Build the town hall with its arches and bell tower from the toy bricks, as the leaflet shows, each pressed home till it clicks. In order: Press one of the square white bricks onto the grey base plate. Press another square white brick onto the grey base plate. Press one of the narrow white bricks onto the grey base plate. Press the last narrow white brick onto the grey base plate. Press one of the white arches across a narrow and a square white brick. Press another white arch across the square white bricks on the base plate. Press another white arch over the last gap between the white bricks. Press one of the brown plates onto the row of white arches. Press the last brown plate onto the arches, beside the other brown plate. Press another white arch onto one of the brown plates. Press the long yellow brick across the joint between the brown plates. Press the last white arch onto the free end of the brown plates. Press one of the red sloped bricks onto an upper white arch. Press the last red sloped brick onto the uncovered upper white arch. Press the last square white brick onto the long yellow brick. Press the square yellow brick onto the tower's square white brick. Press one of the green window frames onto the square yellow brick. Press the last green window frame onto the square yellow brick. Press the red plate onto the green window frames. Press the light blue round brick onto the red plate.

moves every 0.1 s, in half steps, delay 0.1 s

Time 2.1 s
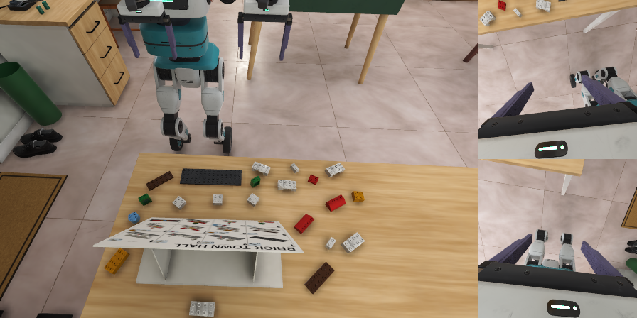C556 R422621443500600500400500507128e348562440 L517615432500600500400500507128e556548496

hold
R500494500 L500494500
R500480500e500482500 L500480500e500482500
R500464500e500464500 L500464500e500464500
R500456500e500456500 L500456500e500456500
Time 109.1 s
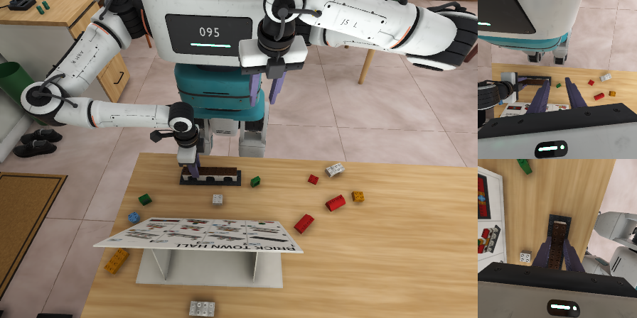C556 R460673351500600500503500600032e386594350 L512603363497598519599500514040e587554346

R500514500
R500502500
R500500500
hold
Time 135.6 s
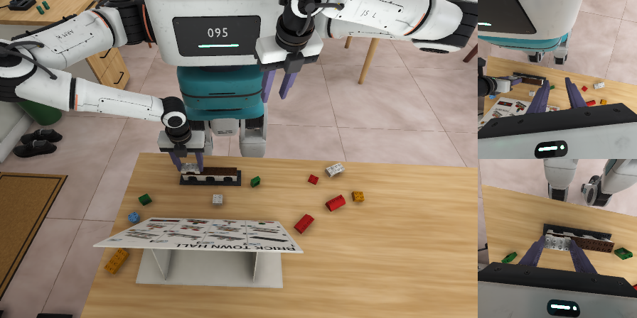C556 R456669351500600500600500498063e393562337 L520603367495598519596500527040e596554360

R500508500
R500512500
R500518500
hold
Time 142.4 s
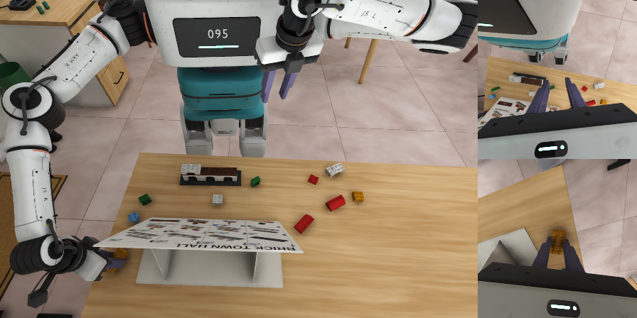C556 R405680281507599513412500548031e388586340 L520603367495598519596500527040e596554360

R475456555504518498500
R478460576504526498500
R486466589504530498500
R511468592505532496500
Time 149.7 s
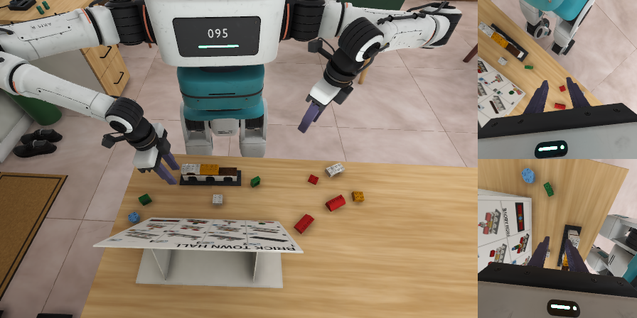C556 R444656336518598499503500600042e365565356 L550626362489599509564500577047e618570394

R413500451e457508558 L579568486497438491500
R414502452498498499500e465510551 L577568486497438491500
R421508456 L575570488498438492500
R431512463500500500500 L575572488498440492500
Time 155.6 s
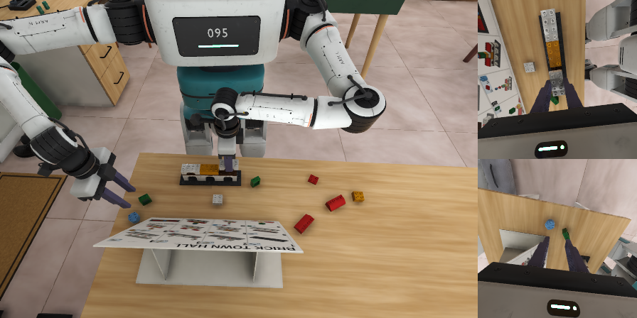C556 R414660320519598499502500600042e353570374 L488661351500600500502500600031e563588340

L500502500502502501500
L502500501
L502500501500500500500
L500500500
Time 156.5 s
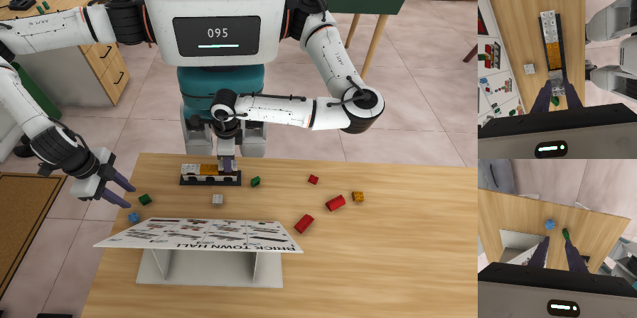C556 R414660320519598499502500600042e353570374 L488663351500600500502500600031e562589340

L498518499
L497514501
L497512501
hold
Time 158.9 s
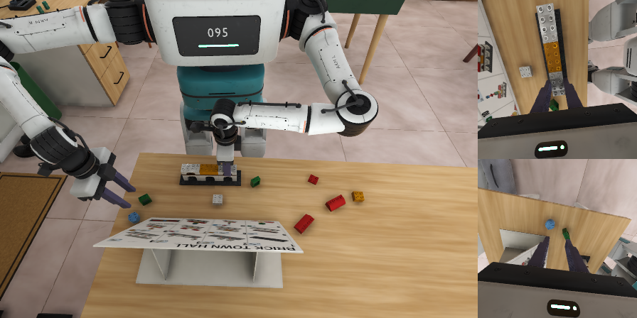C556 R414660320519598499502500600042e353569374 L487670351500600500502500600031e561592340

hold
L500502500500500500510
hold
hold
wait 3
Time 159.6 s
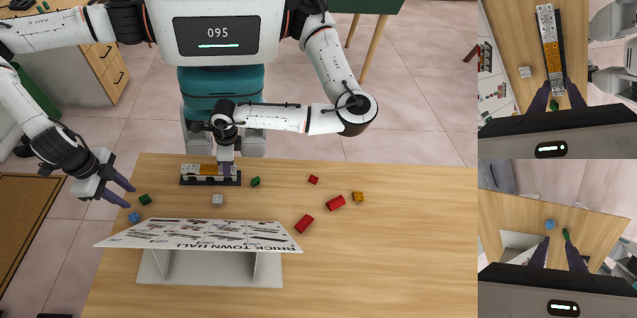C556 R414660320519598499502500600042e353569373 L487670351500600500502500600041e561592340

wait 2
L508482498
L521466495500498500500
L542464487500484500500
L563468482500466500500
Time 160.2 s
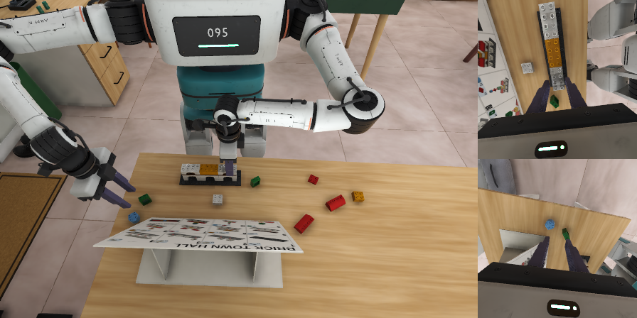C556 R414660320519598499502500600042e353569373 L491665350500600500500500600041e563590340

L581476477500452500500
L592486475500444500500
L596494473501440498500
L594500474501438498500
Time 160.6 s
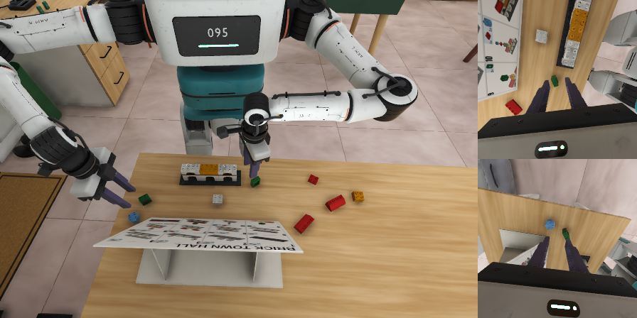C556 R414660320520598499502500600042e353569374 L509661345499600499463500593041e582586347

L592504475501436498500
L589504475500436500500
L587506474500438500500e559486559
L586508476500438500500
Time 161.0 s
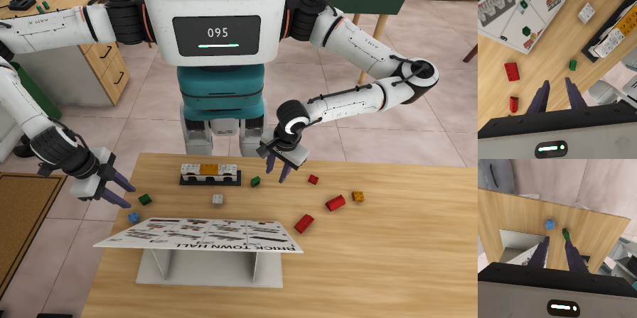C556 R414660320520598499502500600042e353569374 L529661339499600500423500564041e599585361

L586508473499438497500
L587508474499438497500
L590510474500436500500
L592512475500438500500
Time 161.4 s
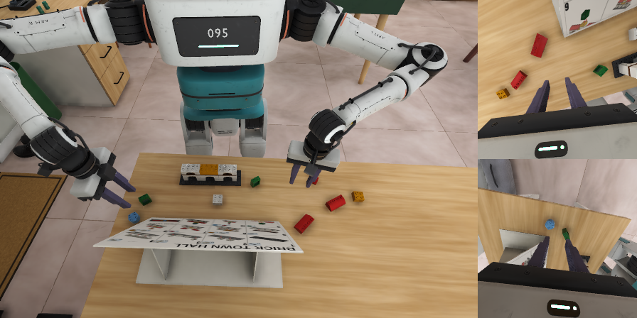C556 R414660320520598499502500600042e353569374 L549663333500600500402500521041e609583373

L592512475500438500500
L593514473500440500500
L587518474499448497500
L575518478499456497500
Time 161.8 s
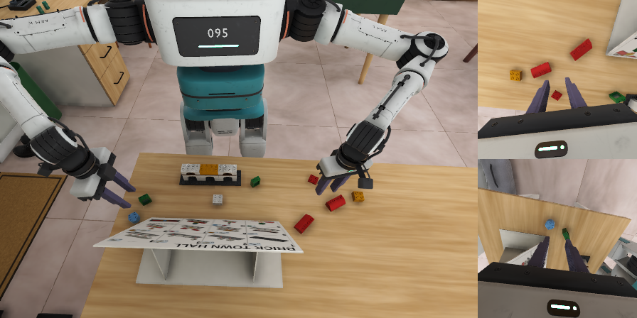C556 R414660320520598499502500600042e353569374 L569666328499600500403499474041e615583384

L557520483500470500500
L541522489500484500500
L521514495
hold
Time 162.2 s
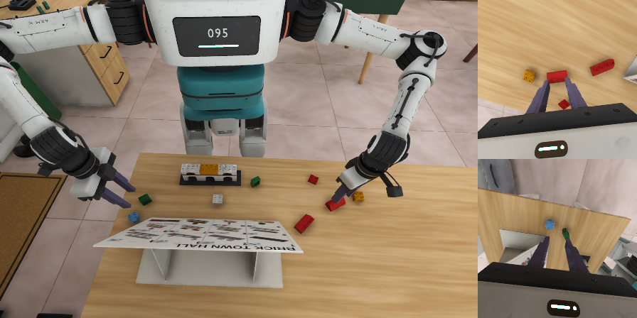C556 R414660320519598499502500600042e353569374 L581671324500600501411500455041e616583388

L500502500498500499500
hold
hold
L500498500500500500539
hold
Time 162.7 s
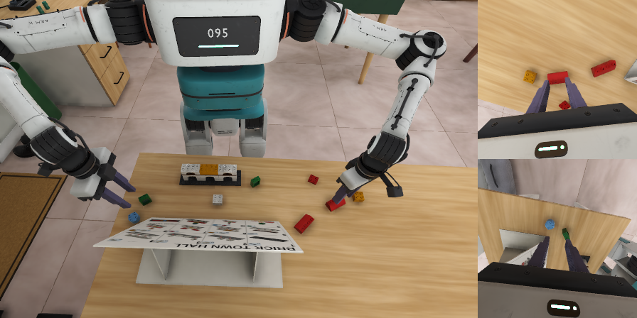C556 R414660320519598499502500600042e353569374 L581671324500600500411500455041e616583388

hold
hold
hold
hold
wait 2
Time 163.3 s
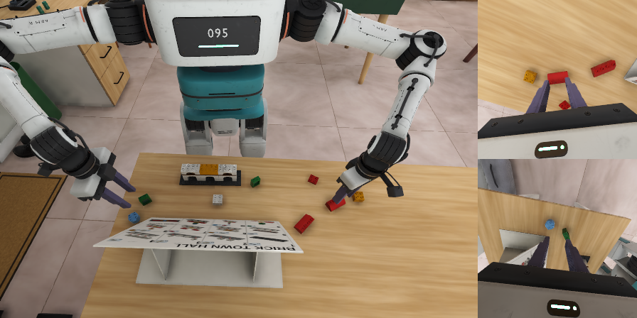C556 R414660320519598499502500600042e353569374 L581671324500600500411500455047e616583388

hold
hold
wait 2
L497516501e497500493
L497534501e495506489
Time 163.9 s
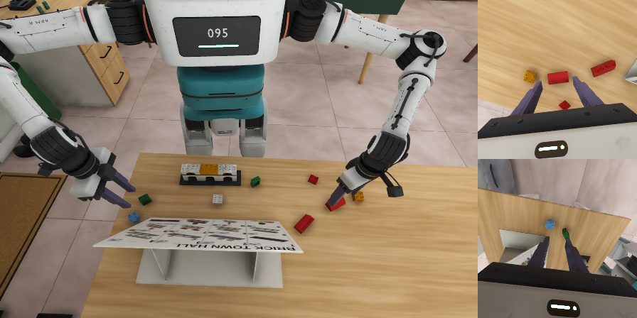C556 R414660320519598499502500600042e353569374 L581671324500600500411500455080e616583388

L498542499e493510486
L500544500
L500536500
L500524500
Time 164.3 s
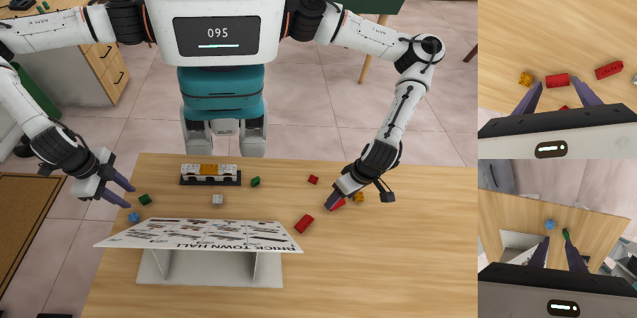C556 R414660320519598499502500600042e353569374 L580679324500600500411500455080e615585385

L500512500
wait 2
L500500500500500500460
L500500500500500500460
L500500500500500500460
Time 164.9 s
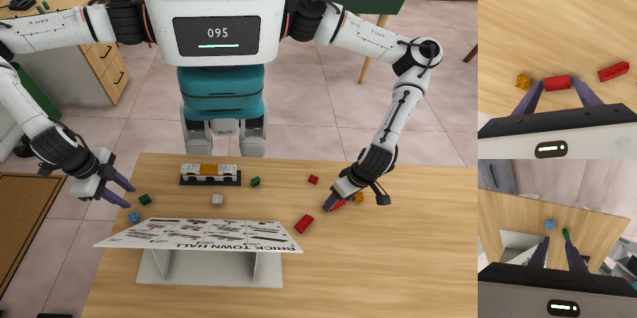C556 R414660320519598499502500600042e353569374 L580683324500600500411500455080e614586385

hold
L500500500500500500460
L500500500500500500490
L500500500500500500490
L500500500500500500490
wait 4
L491484503
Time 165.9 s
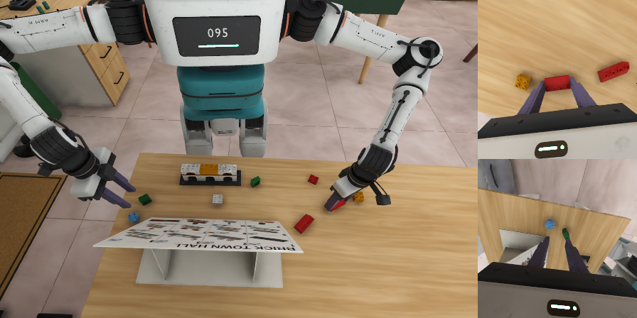C556 R414660320519598499502500600042e353569374 L580683324500600500411500455062e614586385

L477470506500504500500
L463466509500522500500
L452468514500542500500
L446472516500554500500
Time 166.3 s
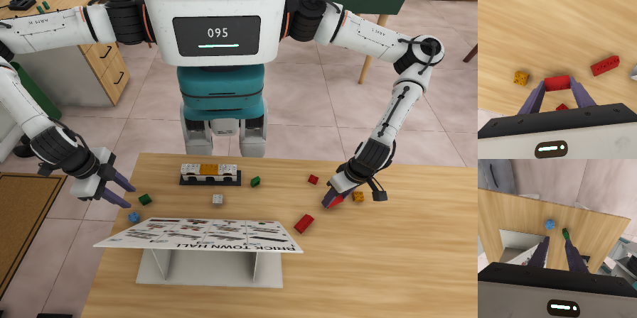C556 R414660320519598499502500600042e353569374 L576678326500600499408500462062e615585385

L443474517502560501500
L443476517503562499500
L444480515500564500500
L447482515500564500500e490496476
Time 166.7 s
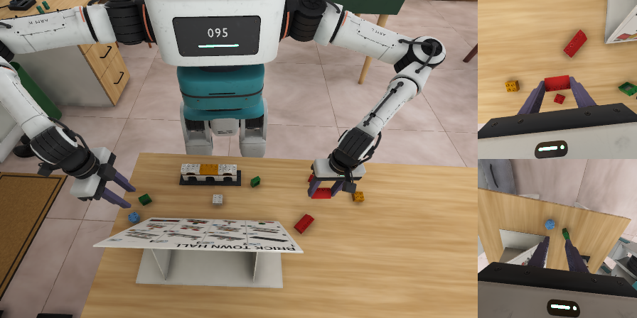C556 R414660320519598499502500600042e353569374 L563672329500600500400500506062e613585382

L447482515502562501500e487494472
L447484515502562501500e486494471
L448484516502562501500
L451484515500562500500
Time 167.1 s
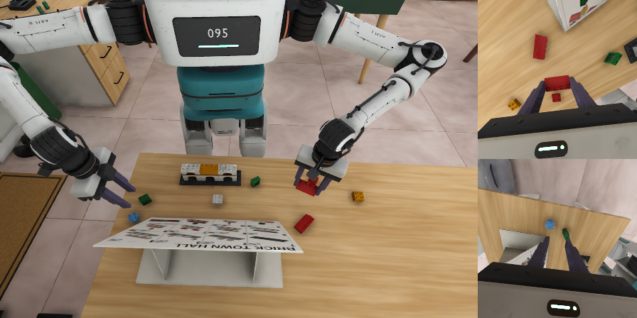C556 R414660320519598499502500600042e353569374 L551668332500600500415500552062e610584376

L451486513500562500500
L451486513500562500500
L452486514500562500500
L452486514501564503500
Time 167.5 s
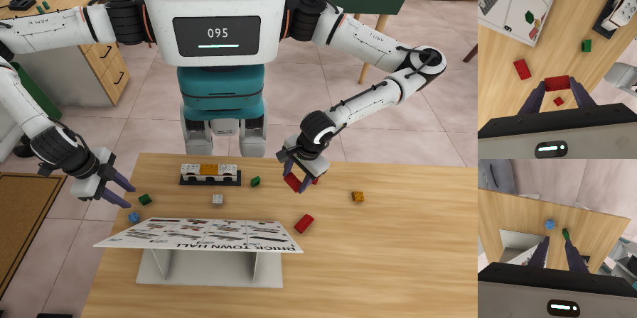C556 R414660320519598499502500600042e353569374 L540664336500600500449500586062e606584369

L451486513502564501500e471494464
L449488514500562500500e468492462
L451488515500562500500e469492464
L451488515500562500500
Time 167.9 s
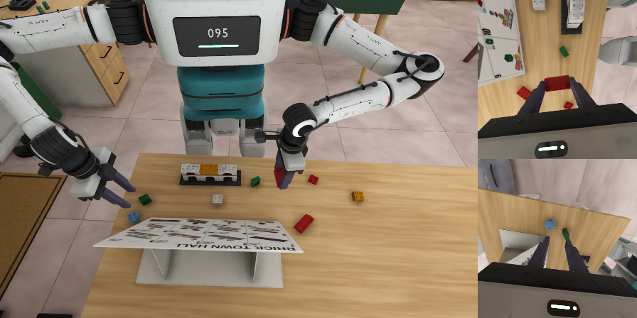C556 R414660320519598499502500600042e353569374 L529661339500600500496500600062e600583361

L449488514499562502500
L449488514501562503500
L449490514502564501500
L448490513500564500500
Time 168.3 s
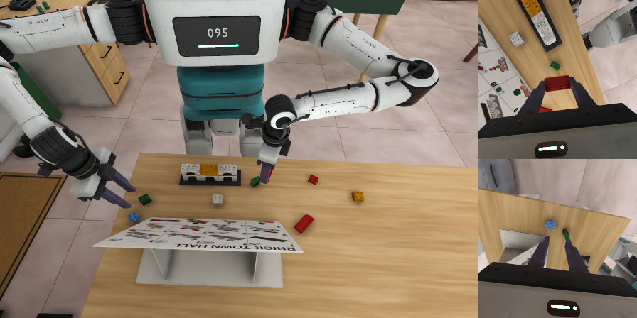C556 R414660320519598499502500600042e353569373 L518659342500600500543500590062e592582354

L447490515500562500500
L446492516499562502500e445490468
L444494515499562502500
L441496516500562500500
